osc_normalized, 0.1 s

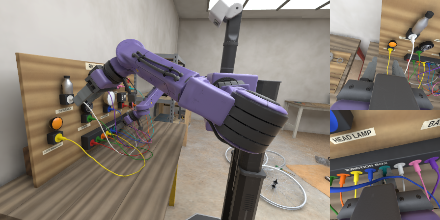R 644 -65 85, 77 -1 -64, -2 -100 -1, 12. L 533 382 341, 77 -1 -64, -2 -100 0, 45. Base. Camera 192 827 435, 17 -96 -22, -98 -19 6

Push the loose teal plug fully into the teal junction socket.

[0.016, 0.000, 0.000, 0.000, 0.000, 0.000, 1.00, 0.000, 0.000, 0.000, 0.000, 0.000, 0.000, 0.05, 0.000, 0.000, 0.000]
